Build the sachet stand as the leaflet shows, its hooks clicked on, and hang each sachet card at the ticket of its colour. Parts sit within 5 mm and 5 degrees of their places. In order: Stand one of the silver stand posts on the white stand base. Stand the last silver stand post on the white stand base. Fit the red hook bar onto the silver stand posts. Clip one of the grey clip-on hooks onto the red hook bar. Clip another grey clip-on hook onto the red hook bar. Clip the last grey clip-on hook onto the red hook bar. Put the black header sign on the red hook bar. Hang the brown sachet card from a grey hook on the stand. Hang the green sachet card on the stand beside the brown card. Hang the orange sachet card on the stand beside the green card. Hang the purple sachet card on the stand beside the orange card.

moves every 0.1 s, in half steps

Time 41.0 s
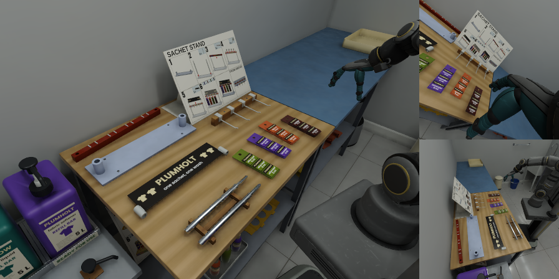C539 R610594437500600500449500586081t513490603i518589604m503590605e618532339

R499500502
R499494502
R499480502e500482500
R500462503e500464500
R502444501e500450500
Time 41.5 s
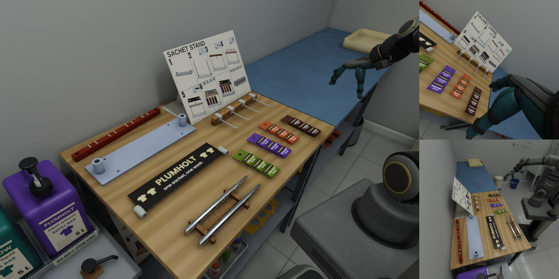C539 R610591437500600500449500586081t513490603i518589604m503590605e618530339

R502438501e500446500
R500438500e501446498
R499442502e500444500
R499454502e500444503
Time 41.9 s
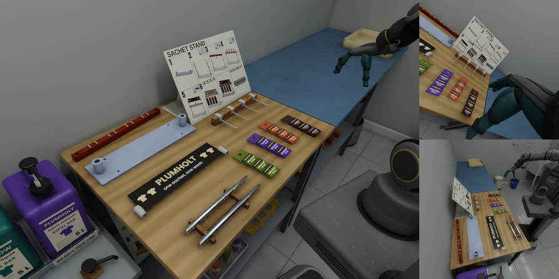C539 R610581437500600500449500586081t513490603i518589604m503590605e618522339

R500470503e499456504
hold
hold
hold
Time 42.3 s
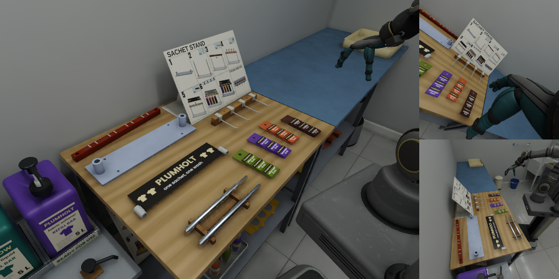C539 R610578437500600500449500586081t513490603i518589604m503590605e618516339

hold
B502500504
B508499516
B516498533
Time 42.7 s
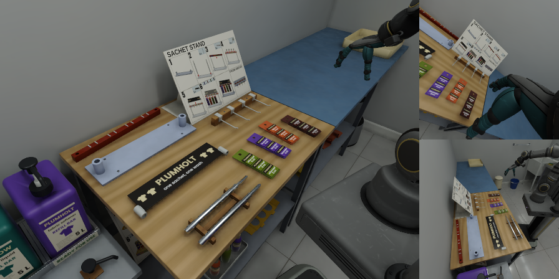C539 R608577437500600500447500585081t513490603i518589604m503590605e617516341

B525497549
B530497559
B532496564
B531497562
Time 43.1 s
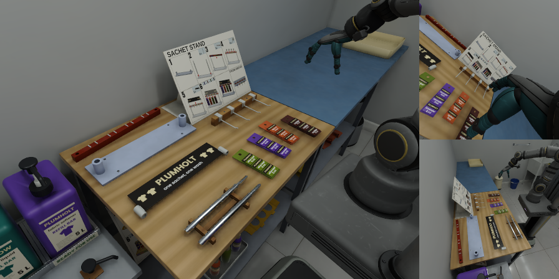C539 R589578444500600500436500577081t513490603i518589604m503590605e612516350

B527497553
B519498538
B510499520
hold
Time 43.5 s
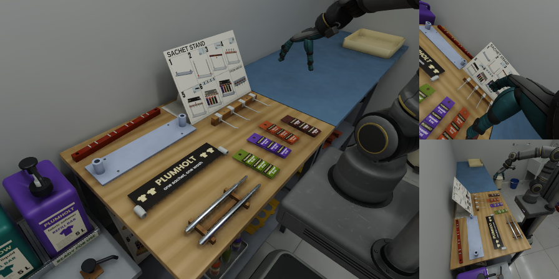C539 R570578448500600500426500567081t513490603i518589604m503590605e606516357

hold
hold
hold
R475512506498500499500t500501500i500499500m500499500
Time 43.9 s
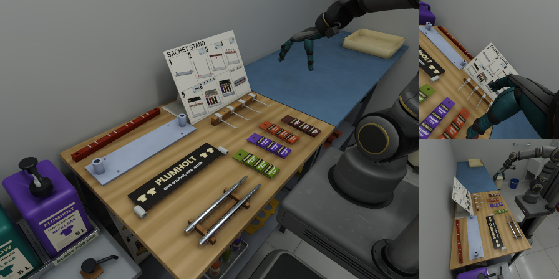C539 R570578447500600500426500567081t513490603i518589604m503590605e606516357

R452526511497500498500t500506501i500494501m500493500
R418546518496500495500t500511501i500489501m500488500
R395560523495500494500t500515501i500486501m500488500
R379566524495500494500t500513500i500488500m500488500
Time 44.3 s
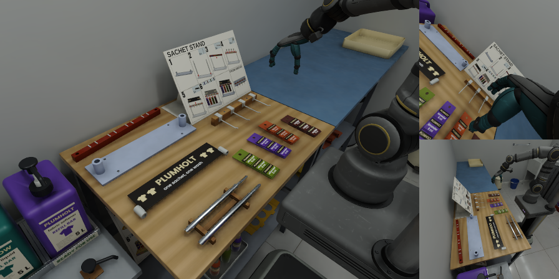C539 R560583449502600498426503567066t513500605i518578606m503579605e603515363

R372570523495500494500t500511500i500489500m500488500
R371574515495500494500t500512500i500489500m500488500
R374580504494500495500t500506500i500495500m500495500
R380584486495500496500t500504500i500495500m500495500
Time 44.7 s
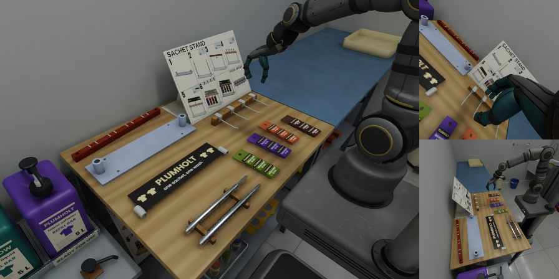C539 R540595452507600494426509567040t513513605i518565606m503566605e594517376

R389590468495500496500t500499500i500499500m500499500
R402592443t500507499i500493499m500497499
R417592424498498496500t500501500i500499500m500498500
R430588407t500506499i500495499m500497499
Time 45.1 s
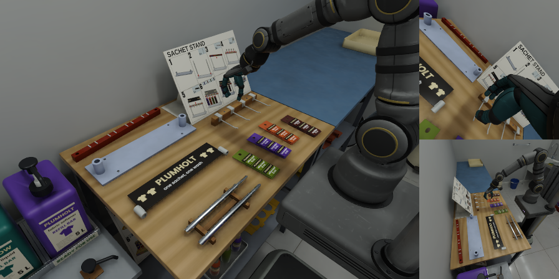C539 R525608446509599492426512567034t513516604i518561605m503564605e585519383

R443584396497498498500t500499500i500502500m500499500
R453578386497500498500
R462570378495500496500
R470560371
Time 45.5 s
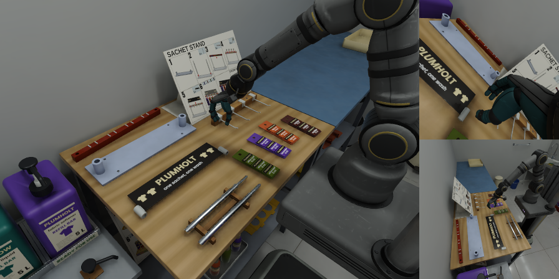C539 R515623427511599490426515566033t513516604i518562605m504562605e578521380

R477552365495500496500
R487544362496500495500
R491538360495500494500
R495532358495500494500
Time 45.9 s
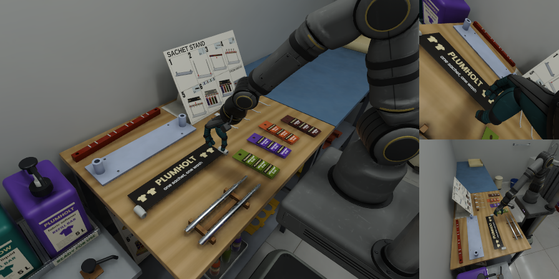C539 R512630408513598489427517566034t513516604i518562605m504562605e572521369

R495530358494500495500
R496530356494500495500
R497532362495500494500
R498534390
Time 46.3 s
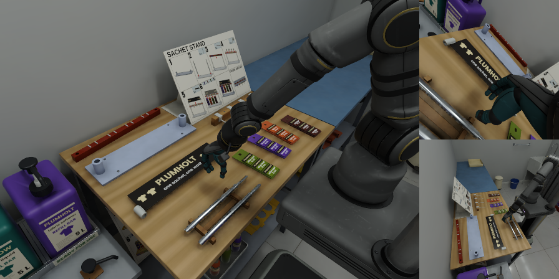C539 R511636382517598485428522565034t513516604i518562605m504562605e571523357

R498536423495500496500
R499528459
hold
R501506496
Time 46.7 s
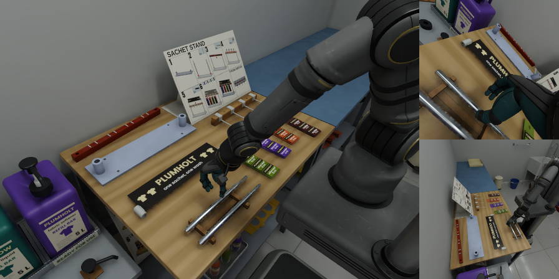C539 R511640372518597484428524565034t513516604i518562605m504562605e568525351

hold
hold
hold
hold
hold
R500498503
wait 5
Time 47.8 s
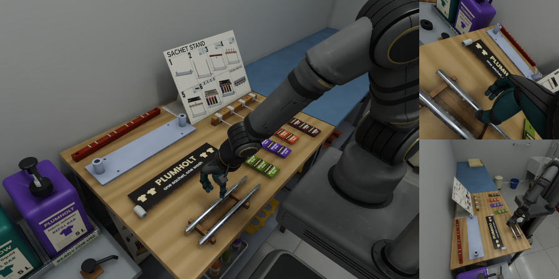C539 R511640372518597483428525565034t513516604i518562605m504562605e568525352

R504526501t500504500i500496500m500496500
R509552502
R510570500t500504500i500496500m500496500
R507568500t500504500i500496500m500496500
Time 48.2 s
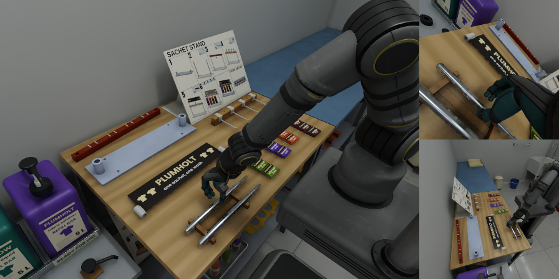C539 R512648372518597483428525565026t513520604i518558605m504558605e564529350

R504548501i500496500m500496500
R503526502t500503500i500496500m500496500
Rt500504500i500496500m500496500
Ri500496500m500496500
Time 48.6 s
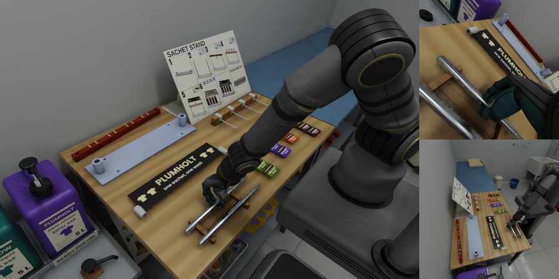C539 R513653372518597483428525565017t513524604i518554605m504553605e559533348

Rt500504500i500495500m500496500
Rt500504500i500495500m500496500
Rt499500500i500499500m500501500
Rt500503499i500498499m500499499
Rt501508498i500495498m500498499
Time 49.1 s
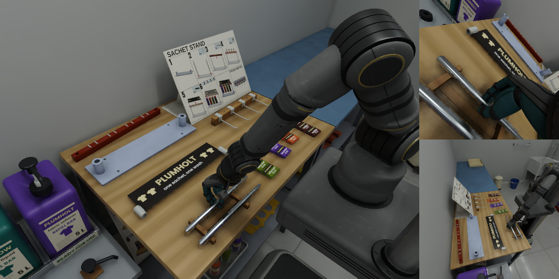C539 R513653372518597483428525565014t513525605i518551606m504552605e559533348

Rt501510497i500493498m500496499
hold
Rt501510497i499493498m500496499
hold
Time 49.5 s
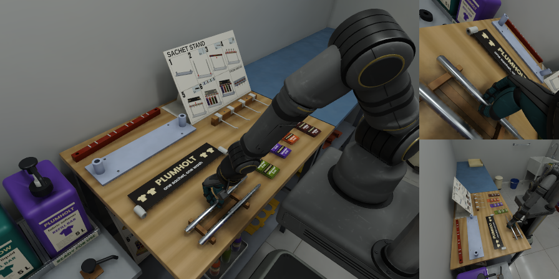C539 R513653372518597483428525565012t513527604i518551605m503551605e559533348

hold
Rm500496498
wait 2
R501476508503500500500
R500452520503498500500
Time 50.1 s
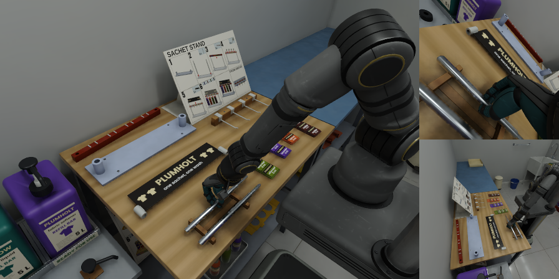C539 R513653372518597483428525565011t513527604i517551605m503551605e560532348

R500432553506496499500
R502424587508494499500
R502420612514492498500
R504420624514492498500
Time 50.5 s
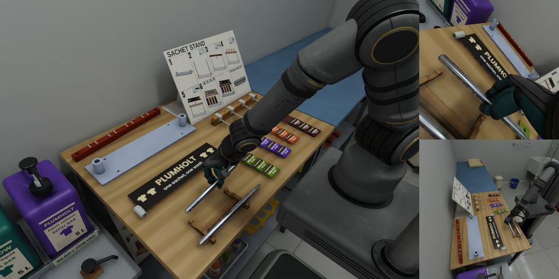C539 R513641383519598488426522564004t514531603i517548605m503548604e566526355

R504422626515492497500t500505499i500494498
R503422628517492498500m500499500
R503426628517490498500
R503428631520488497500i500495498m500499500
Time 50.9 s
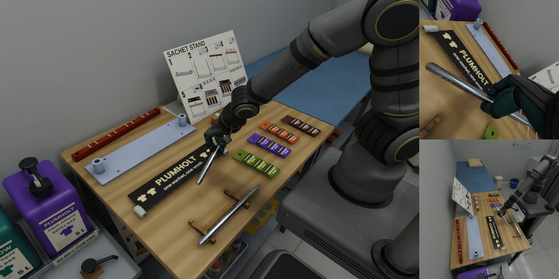C539 R513629403520598498423517562002t513533603i518546604m503547604e573521364

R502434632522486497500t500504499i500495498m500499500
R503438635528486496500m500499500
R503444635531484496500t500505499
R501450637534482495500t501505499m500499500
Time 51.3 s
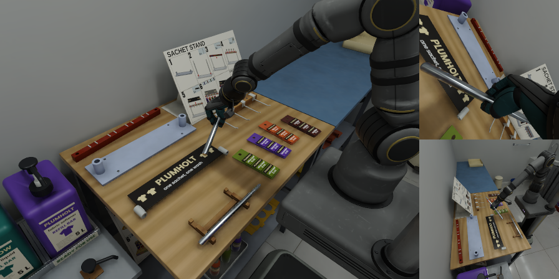C539 R513619425522597513419511558000t512533603i518545604m503546604e575521370

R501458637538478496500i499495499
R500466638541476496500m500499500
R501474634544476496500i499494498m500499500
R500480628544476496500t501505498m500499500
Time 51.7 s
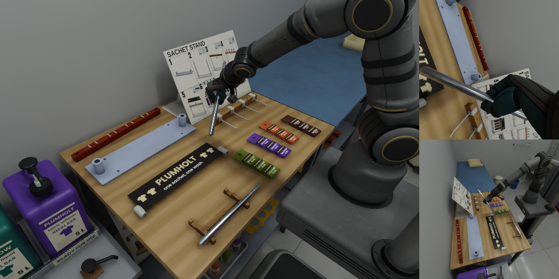C539 R514613445522592532413503550000t512534603i517545604m503545604e571523374

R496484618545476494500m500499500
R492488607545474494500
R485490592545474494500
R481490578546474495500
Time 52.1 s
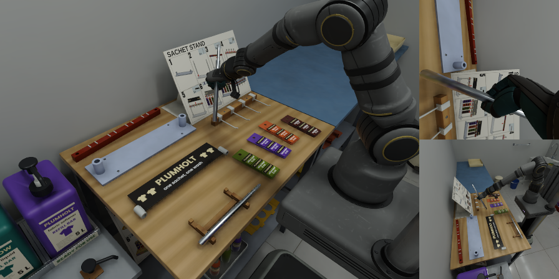C539 R513610466518579559407495536000t512535603i517544604m503544604e561529375

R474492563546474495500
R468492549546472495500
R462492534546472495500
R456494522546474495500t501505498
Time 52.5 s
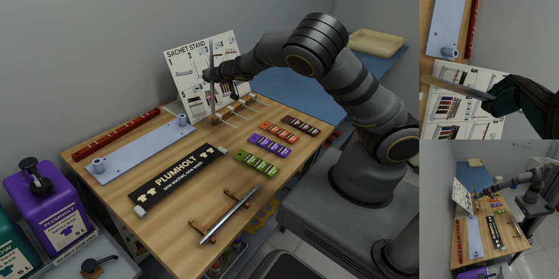C539 R508609476510561578402491520000t512535602i517543604m503544604e548541371

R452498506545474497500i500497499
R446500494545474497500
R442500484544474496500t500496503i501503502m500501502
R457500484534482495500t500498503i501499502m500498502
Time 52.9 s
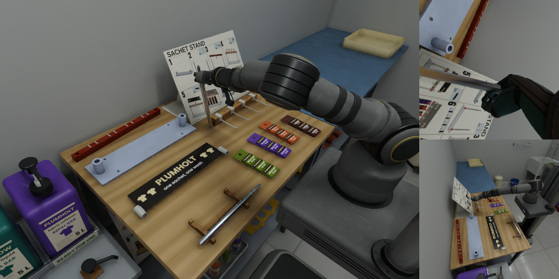C539 R499608476499540592400491503000t512535603i517544604m503545604e539556364

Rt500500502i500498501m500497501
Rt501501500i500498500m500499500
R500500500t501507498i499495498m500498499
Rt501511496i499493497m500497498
